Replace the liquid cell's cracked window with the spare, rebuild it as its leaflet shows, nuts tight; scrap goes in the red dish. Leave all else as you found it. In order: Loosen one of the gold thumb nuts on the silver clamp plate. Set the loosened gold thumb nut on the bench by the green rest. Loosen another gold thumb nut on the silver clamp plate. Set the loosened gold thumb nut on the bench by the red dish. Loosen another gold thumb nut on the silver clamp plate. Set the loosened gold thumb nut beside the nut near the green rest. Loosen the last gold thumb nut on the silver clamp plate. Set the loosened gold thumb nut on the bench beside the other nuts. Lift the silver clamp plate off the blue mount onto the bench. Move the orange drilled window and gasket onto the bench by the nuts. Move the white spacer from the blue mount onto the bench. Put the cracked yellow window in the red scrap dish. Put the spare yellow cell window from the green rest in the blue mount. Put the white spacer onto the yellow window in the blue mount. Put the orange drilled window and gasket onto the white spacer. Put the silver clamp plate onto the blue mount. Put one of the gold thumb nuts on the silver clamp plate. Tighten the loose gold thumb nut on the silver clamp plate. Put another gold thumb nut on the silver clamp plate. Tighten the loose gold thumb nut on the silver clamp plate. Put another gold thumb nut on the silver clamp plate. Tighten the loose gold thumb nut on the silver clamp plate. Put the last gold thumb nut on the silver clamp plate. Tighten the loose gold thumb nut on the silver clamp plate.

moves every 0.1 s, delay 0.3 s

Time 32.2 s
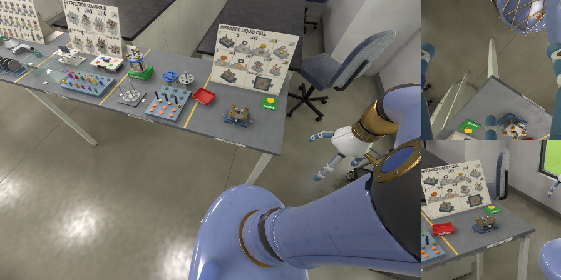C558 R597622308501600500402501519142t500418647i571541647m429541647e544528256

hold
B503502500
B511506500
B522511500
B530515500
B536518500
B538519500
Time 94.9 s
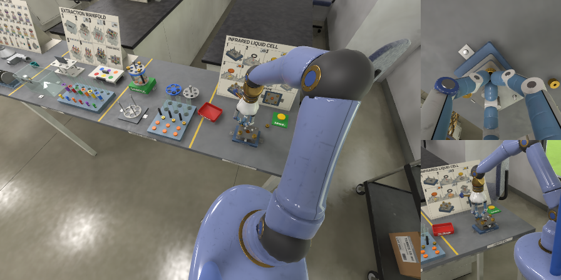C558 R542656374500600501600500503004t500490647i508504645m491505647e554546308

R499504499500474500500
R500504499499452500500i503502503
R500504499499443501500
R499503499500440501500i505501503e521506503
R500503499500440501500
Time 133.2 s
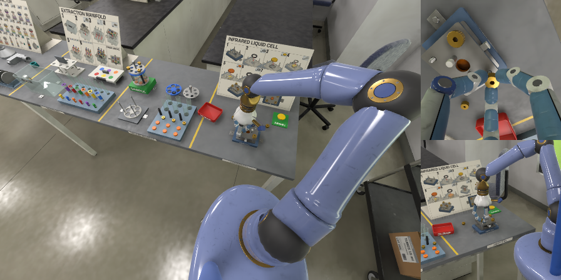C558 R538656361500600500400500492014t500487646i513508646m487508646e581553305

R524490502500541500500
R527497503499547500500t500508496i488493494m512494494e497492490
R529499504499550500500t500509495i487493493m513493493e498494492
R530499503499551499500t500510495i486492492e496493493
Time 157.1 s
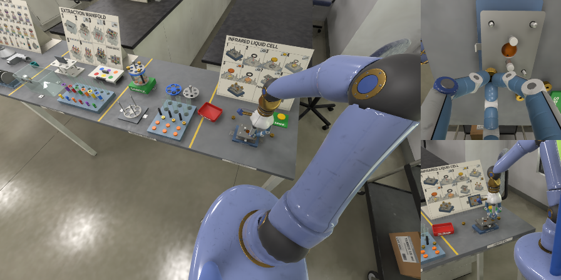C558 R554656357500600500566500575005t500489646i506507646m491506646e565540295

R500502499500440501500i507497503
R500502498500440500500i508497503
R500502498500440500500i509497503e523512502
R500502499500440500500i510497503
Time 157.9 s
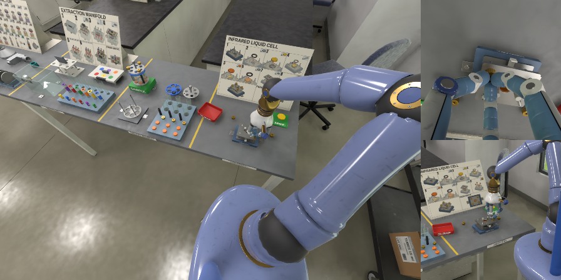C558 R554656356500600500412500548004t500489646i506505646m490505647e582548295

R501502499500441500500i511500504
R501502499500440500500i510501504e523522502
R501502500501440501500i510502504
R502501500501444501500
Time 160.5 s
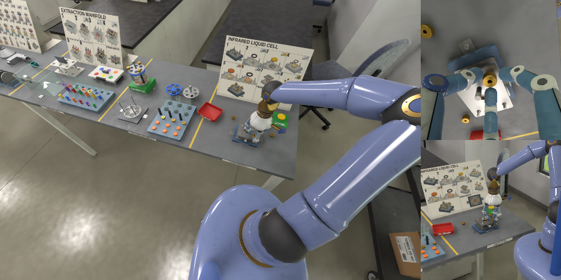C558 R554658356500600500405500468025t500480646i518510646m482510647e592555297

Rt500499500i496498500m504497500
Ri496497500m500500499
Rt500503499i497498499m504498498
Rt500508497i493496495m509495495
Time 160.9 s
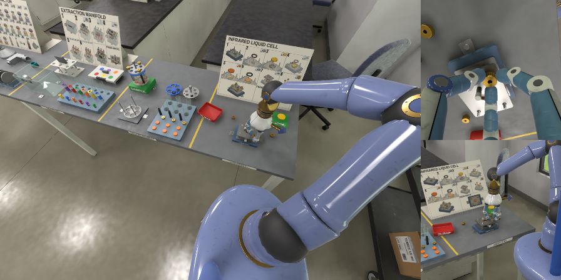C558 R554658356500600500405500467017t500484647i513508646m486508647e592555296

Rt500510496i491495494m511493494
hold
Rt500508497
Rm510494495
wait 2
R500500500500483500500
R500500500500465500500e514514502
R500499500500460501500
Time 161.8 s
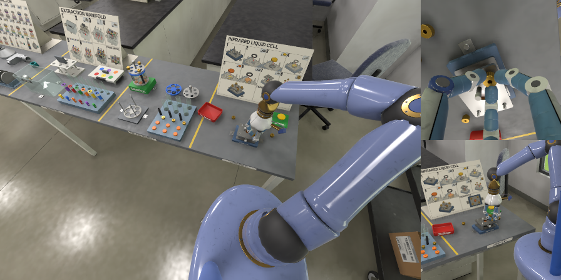C558 R554658356500600500405500467013t500485647i511507646m487508646e592555297

R500499500500460501500t500509495i490493494m512493493
R499500500501459500500t500511495i489492494m514492493
R500499500501462500500i488492493m514492492
R500497499500476500500t500511495
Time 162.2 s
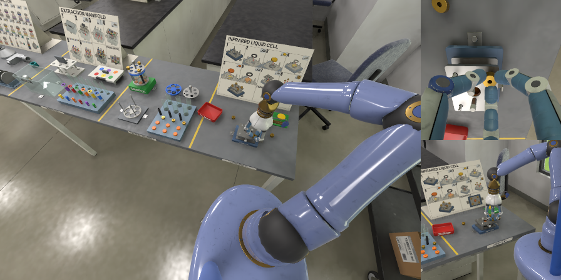C558 R554658356500600500432499427013t500485647i511508646m487508647e596560297

R500496500
R499495500t500510495i490494494m510493494
R500494500t500508496i492495495m508494495
hold
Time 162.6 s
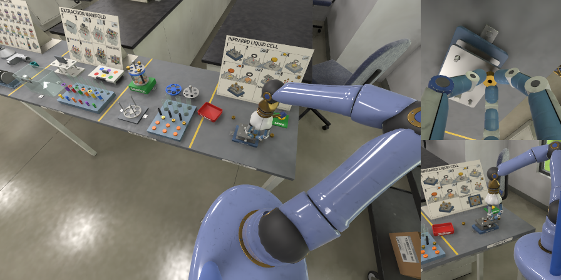C558 R554657356500600500471500404013t500485646i512507646m489508646e600564297

R500498500i492495496m509493495
hold
hold
R505493498500516500500e500494493
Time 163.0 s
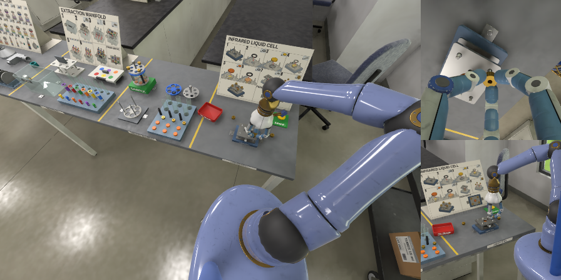C558 R554655356500600500470500404013t500485646i512507646m488508646e600563297

R510487496500532500500e497486486
R513490494500543500500e492481485
R514497494499549500500t500510496i490494495m511492494e489481486
R516500493499552500500t500511495i488493494m512491493e487481487
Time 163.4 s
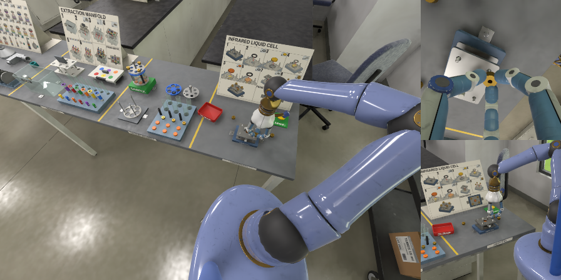C558 R555653355500600500455500411013t500485646i512507646m488508646e600562295

R516499493499552499500i488493493m513491492e486482489
R515499493499552499500e486483490
R515500494499552500500
R516500494499552500500
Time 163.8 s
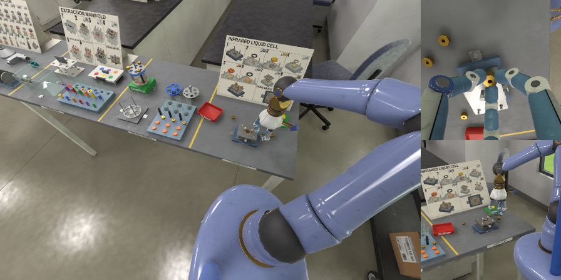C558 R562652353500600500406500466013t500485646i511507646m488508646e595553289

R516500494499552500500
R516499493499552499500
R515501493499551499500e486490495
R513512494499547499500e493497502
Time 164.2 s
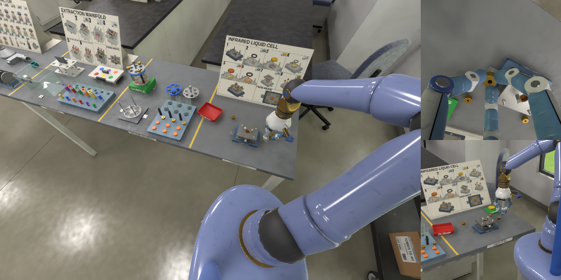C558 R569652350500600500410500544013t500485646i511507646m488508646e589546285

R512525495500539500500
R507534497500523500500
R502537499t501512494i489493494
R499529500
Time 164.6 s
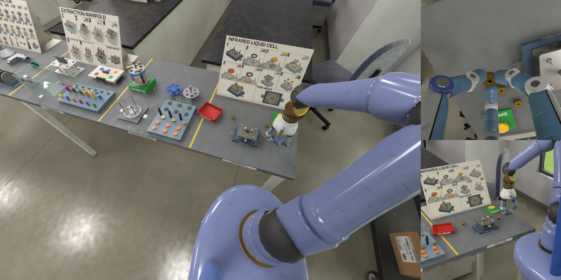C558 R575656347500600499464501593013t500485646i511507646m488508646e583542284

R499517499
R500507499
Rt501510495i491494495m511492494
R500500500t501509496i493495496m509493495
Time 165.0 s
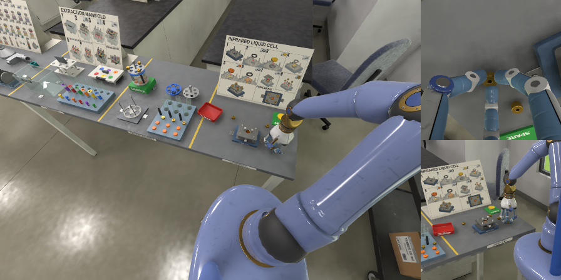C558 R576669346499600499476501597013t500485646i511507646m488508646e586547291

Rt501508496
Rt501506497i495496497m507495496
Rt500502499i498499499m502498499
Rt500499500i500501500m499500500
Rt500499500i501501500m499501500
Rt500498500i501501500m499501500
Rt500498500i502501500m498501500
Rt500497500i503501500m497501500
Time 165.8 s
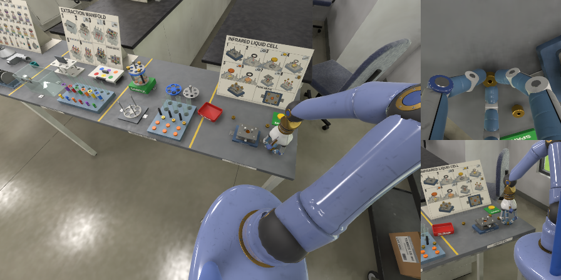C558 R576670346500600500476500597016t500484647i512508647m487509647e586548292

hold
Ri503501500m498501500
hold
Ri502501500m499500500
R500496500
R500492500
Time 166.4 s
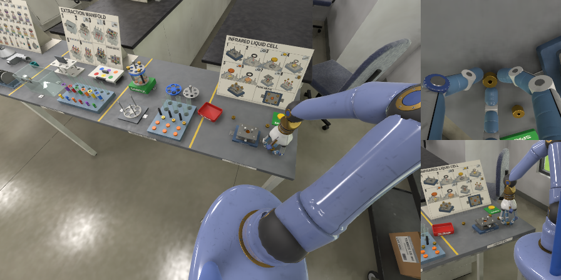C558 R576670346500600500476500597023t500480647i516510647m484510647e586548292

R500486500m499500500
R500483501
R500488500500501500500
hold
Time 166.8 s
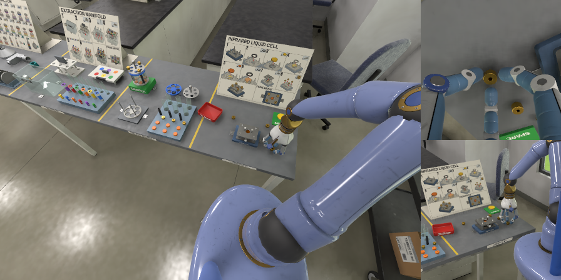C558 R576668346500600500476500597024t500480647i517510647m483510647e585547291

R500500500500500500500
hold
R500497500t500502500i498498500m503498500
R500484500t500503499i496497498m504497498
R499472501500503500500t500502500i498499500m502499500
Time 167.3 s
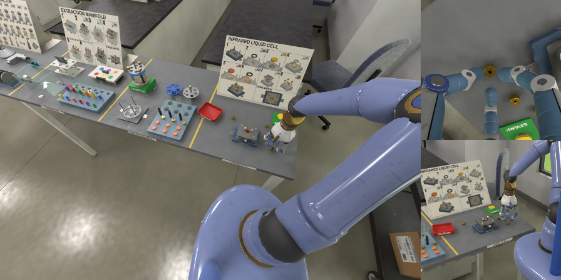C558 R576664346500600500477500597025t500480647i518510647m482510647e584545289

R490472506500519500500t500503499i496498498m504497498e486489492
R481479512499536500500t500508497i491495496m509495496e482492503
R477490515499545500500t500501499i498499499m502499499e480495511
R475497515499548500500t500498501i503502502m497502502e480498515
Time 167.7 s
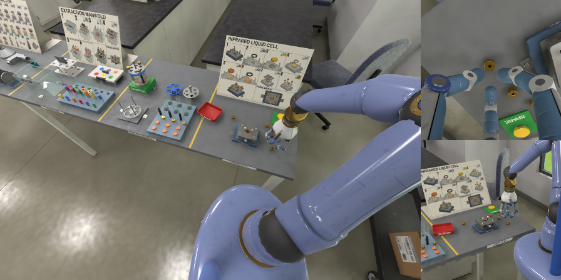C558 R576657346500600500479500598019t500482646i515508646m485508646e581542285

R475500515499549500500e481500516
R475500515500549500500e482501515
R475500515500549500500t500499501e482501514
R475500515500549500500e481502514
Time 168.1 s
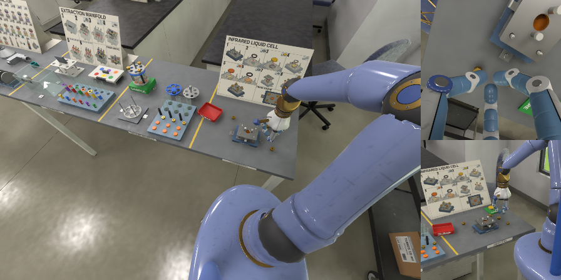C558 R566652352500600500541500591012t500485645i512507644m488507645e573540289

R475500515500549499500e481503514
R476500515500548499500
R478500513500543500500
R481500511500536500500
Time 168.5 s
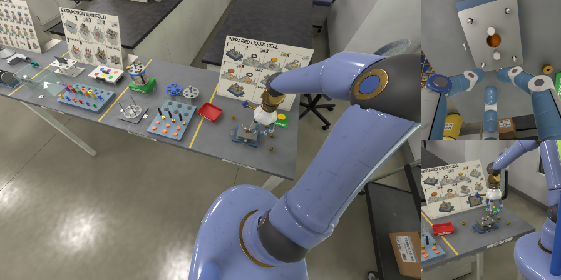C558 R555652359500600500592500538019t500483647i515509646m485509647e564540296

R489499506500521500500
hold
hold
R501500500
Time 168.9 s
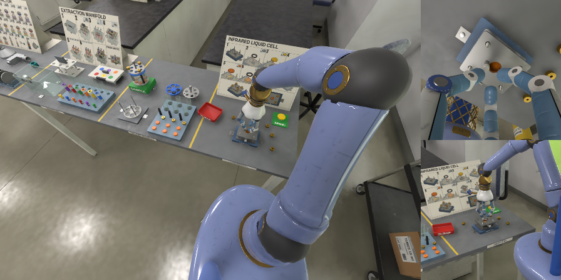C558 R546652365500600500597500474019t500483647i515509646m485509647e557542301

R500502500
R500509500
R500516501501500499500
R500516501
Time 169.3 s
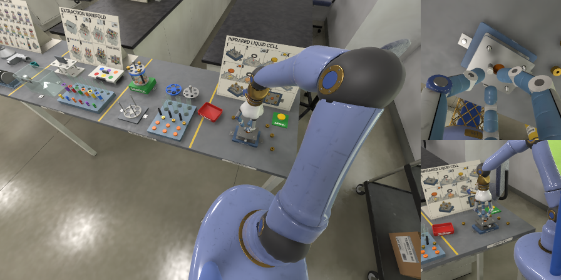C558 R545652366500600500595500468019t500483647i515509646m485509647e556542301

R500512500
R501508499
R500505500
hold
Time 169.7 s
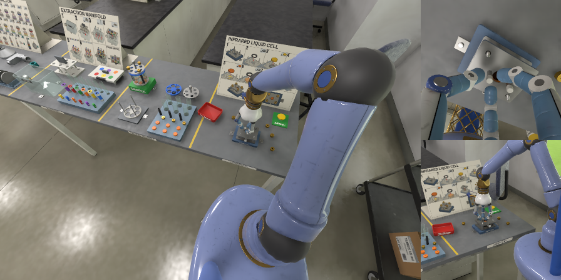C558 R545657366500600500595500468019t500483647i515509646m485509647e556544304

hold
Rt500503500i498498500m502499500
Rt500505500i496497500m504497500
Rt500505500
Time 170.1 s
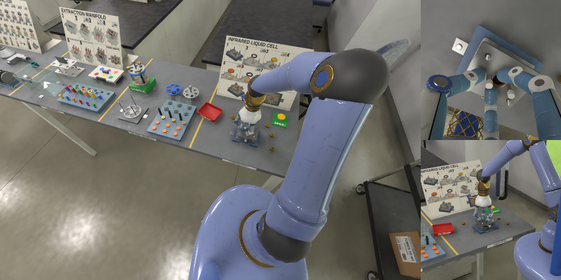C558 R545659366501600501595500469019t500483647i515509646m485509647e556545305

Rt500505500i496498500m504497500
Ri496498500m504498500
Rt500499500i496498500m504498500
Rt500499500i496497500m504498500
Ri501500500m502499500
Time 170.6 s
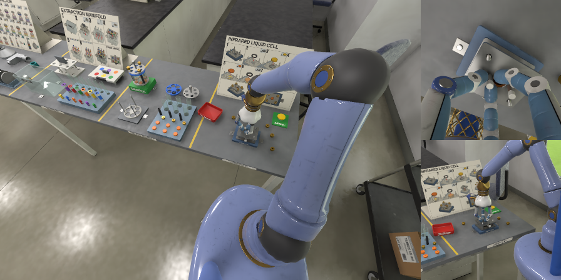C558 R544659366500600501595500469010t500488647i511507646m489506647e556544305

Rt500507497i495498497m505498497
Rt500512494i489495493m511495493
Rt500515492i484491489m515492489
Rt500513493
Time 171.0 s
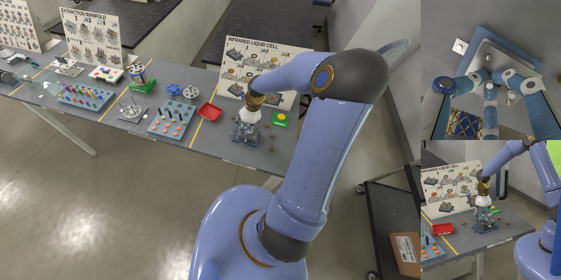C558 R545659366500600501595500469006t500487647i509504647m492504647e556544305

Rm514491491
Rt500512494i485491491
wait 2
R501500500499500499500
R501500500499500498500
R500498500499500497500
R500496500498500495500
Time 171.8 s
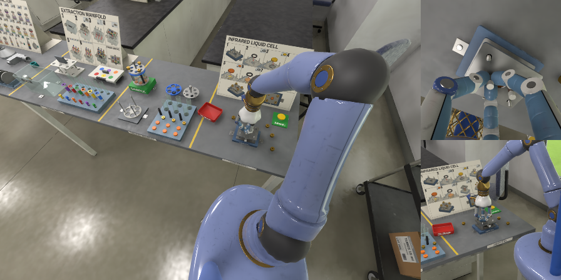C558 R545660366500600501595500469003t500490646i508504646m493504646e556545305

R500494500498500495500
R500492500499500495500
R501490500
R500489500499500498500
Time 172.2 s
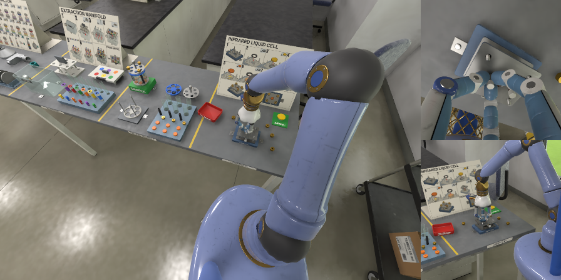C558 R545659366505600498595495469003t500489646i508504646m493504646e554545306

R500487499
R500487499
R500488500
R500490501
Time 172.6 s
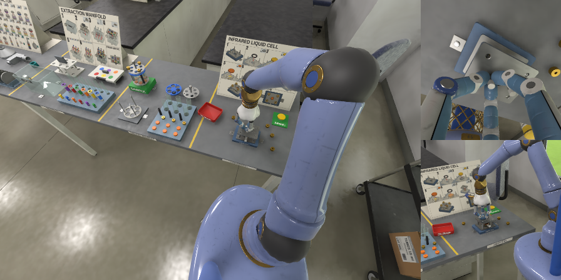C558 R545655366510600497594490469003t500490646i508505646m493504646e552544305

R500494500
Ri485490489m514490490
hold
hold
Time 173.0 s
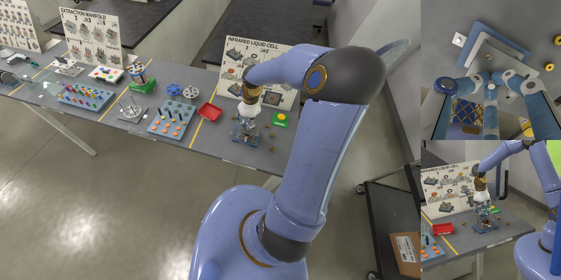C558 R545651366510599497594490469003t500490646i508505646m493504646e551542303

R502499506e504503504
R504498514e505507509
R506498522500500499500e504510513
R508498527
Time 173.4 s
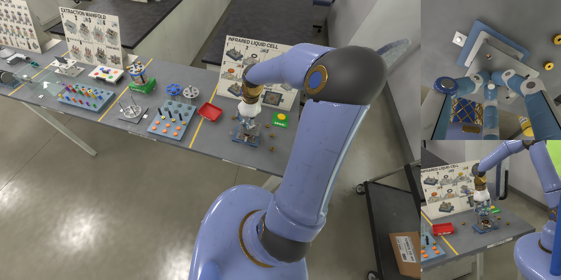C558 R545650366510599497594490469003t500490646i508505646m493504646e551542302

R510498535501499499500
R511500539
R510510534501499499500
R508523526
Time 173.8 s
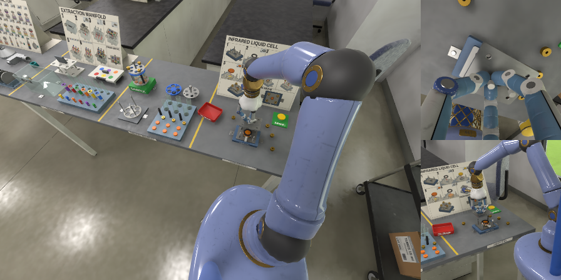C558 R548650375511599496594489469003t500490646i508505646m493504646e554547308

R504531514
R501534504
R500528499
R500519499
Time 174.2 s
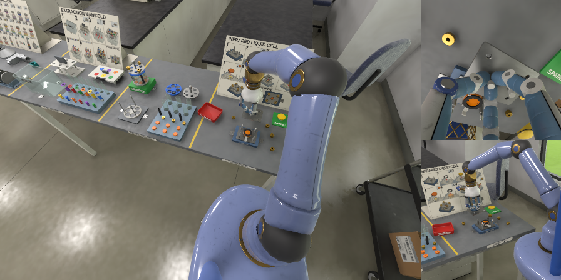C558 R552655390512599497595488470003t500490646i508505646m493504646e555557319

R499511499
R500506499
R500502500
R500500500
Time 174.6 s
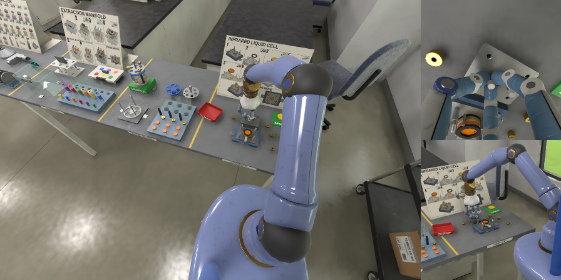C558 R552667391512599497595488470003t500490646i508505646m493504646e554563324

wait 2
R500500499t500506497i492495495m507495495
Rt500501500i499500500m501500500
Rt500499500i501500500m499500500
Rt500498500i501500500m499501500
Rt500497499i501501499m498501499
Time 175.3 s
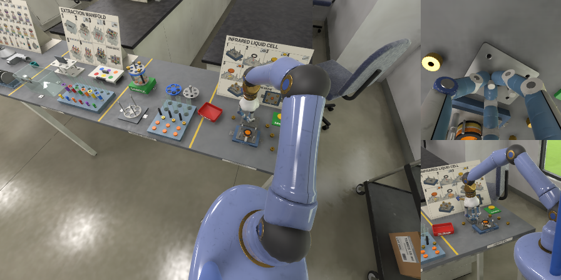C558 R552669391512599498595488470004t500490646i509505647m492505646e554564324

Rt500497500i502501499m497501499
Rt500492500i507504499m493504500
Rt500490501i506503500m493504501
Rt500490502
Rt500492502
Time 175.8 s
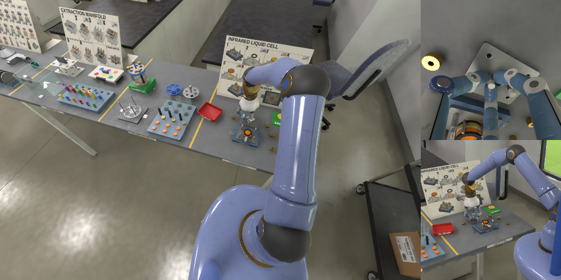C558 R552669391512599498595488470009t500487645i511507646m490506646e554564324

R501499500501500504500
R501497500502500510500e521498495
R501489500502500510500
R501478501t500504500
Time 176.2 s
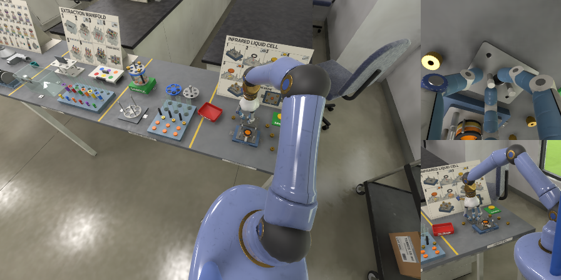C558 R552669391511599498595489470023t500479646i516509646m484509647e554564324

R499478500501500502500t500505500
R499489500500500501500t500505500
hold
hold
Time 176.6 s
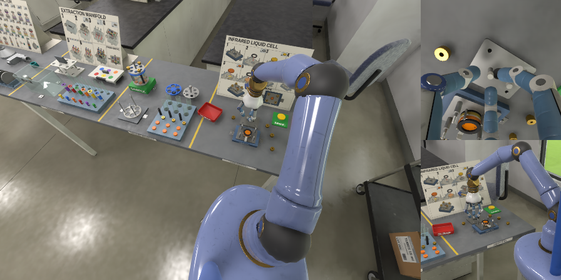C558 R552663391501600501595499470024t500477647i516509646m484509647e560561321

hold
R500487496t500495500i505503501m495503500
R499476490t500489500i510506501m490506500
R496480474t500487500i512507500m488507500
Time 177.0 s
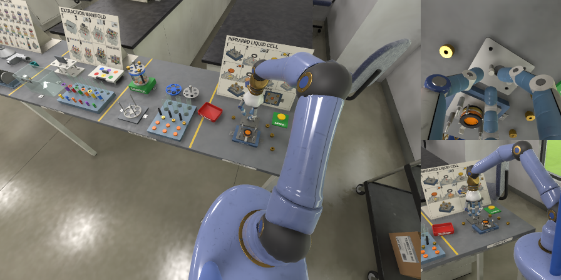C558 R552662391500600500595500470022t500481647i516509646m484509647e561560320

R493491459500501500500
R491496454e498474470
R492499456499501500500
R495504467
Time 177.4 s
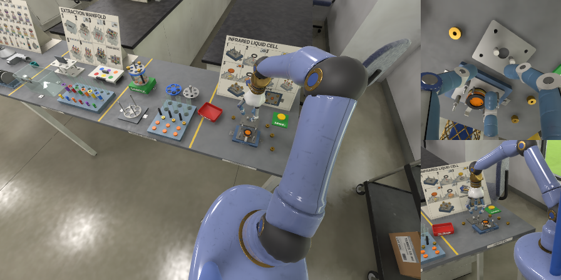C558 R551655382500600501595500470044t500470647i526515647m474515647e560553314

R496506481
R499505492
R500502497
hold
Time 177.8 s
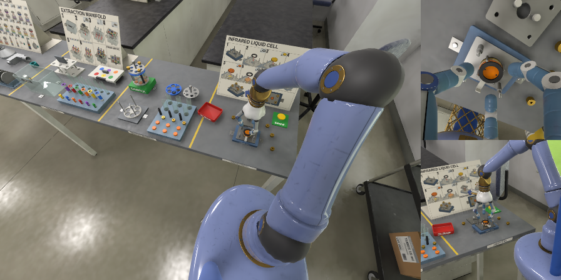C558 R548655366500600501595500468051t500467647i529517647m471517647e558543303

hold
R500510501
R500519501
R500518501
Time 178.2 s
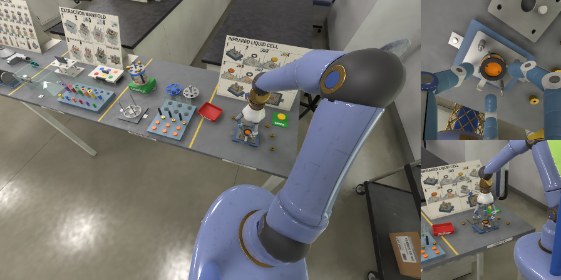C558 R547656365500600500595500468051t500467647i529517647m471517647e558543302

R500513500
R500509499500500500500
R500506500
hold
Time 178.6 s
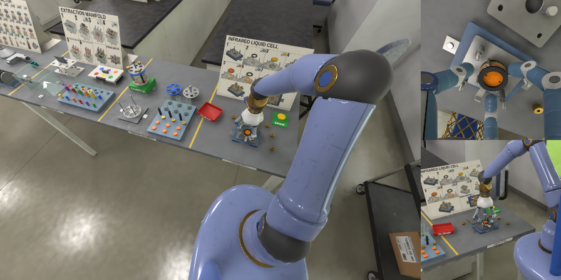C558 R547663365500600500595500468051t500467647i529517647m471517647e558545306

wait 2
Rt500506500i496498500m505497500
hold
Rt500506500i496498500m505497500
Rt500506500i496498500m505497500
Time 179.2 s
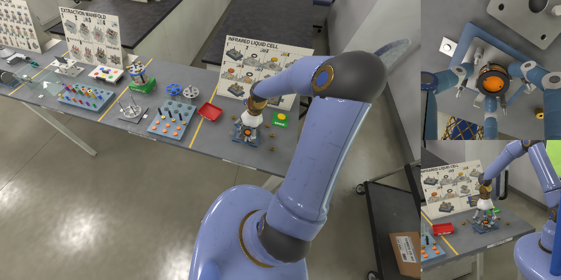C558 R547665365500600500595500468051t500467647i529517647m471517647e558547307

Rt500506500i496498500m505497500
Rt500506500i500500499m501500500
Rt500503498i496498498m505497498
Rt500506497i491495497m509495496
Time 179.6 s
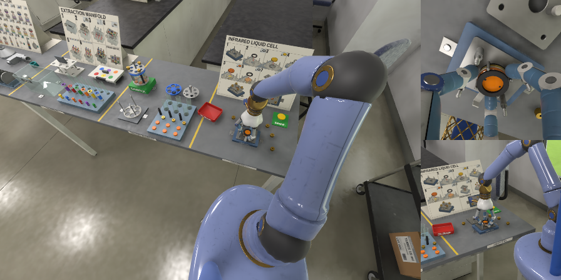C558 R547665365500600500595500468040t500474647i525515647m476514647e558547307

Rt500508496i487492495m514492494
Rt500509496m513493494
Rm512493495
hold
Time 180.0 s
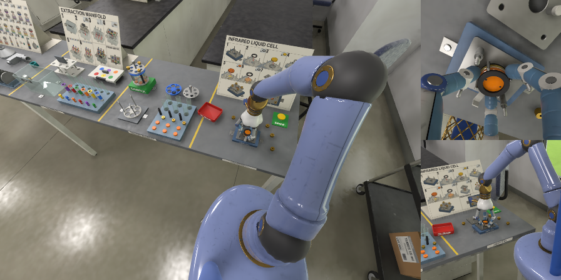C558 R547665365500600500595500468037t500476647i525515646m477514647e558547307

hold
R500497500t500508497i489494496
R500493500t500507497i490494496m510494496
R500489500t500506498i491495497m509495497
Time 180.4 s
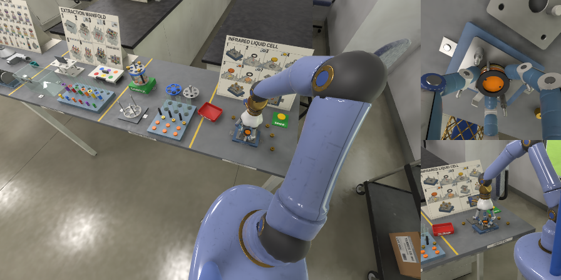C558 R547665365500600500595500468036t500477646i524514646m478513647e558547307

R501485499
R506479496
R513477492
R525485484
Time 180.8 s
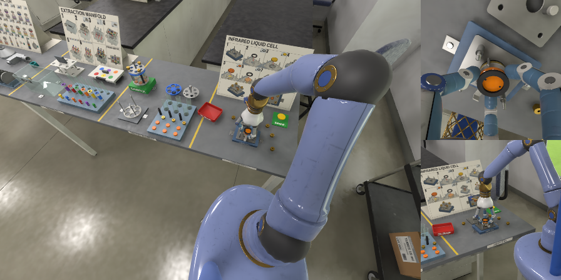C558 R547661365500600500595500468036t500476646i524514646m477513647e558545306

R536494477e514490479
R541498474
R541500474
R535501477
